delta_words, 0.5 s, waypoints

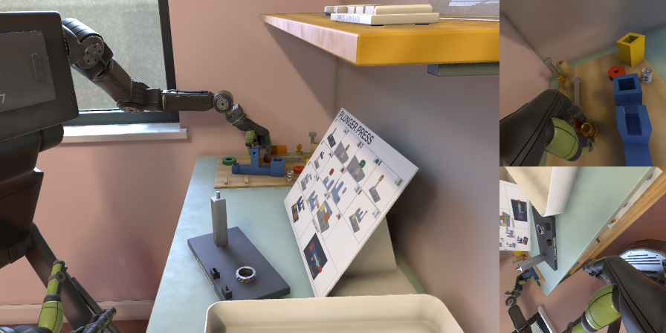R -269 402 499, 6 -17 98, 44 89 13, 96, tips 15 -12 123, 21 106 124, 4 106 125, -13 107 122, -28 104 102. L 22 465 1262, 6 98 -20, -96 0 -29, 14, tips 15 -27 124, 15 -68 125, 6 -44 74, -10 -40 66, -21 -39 60. Base. Camera 504, -1 37 93, 100 3 0

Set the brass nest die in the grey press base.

R right 0 L right 0 close 9t500494500i500504499m500500500l500500500 B500500500
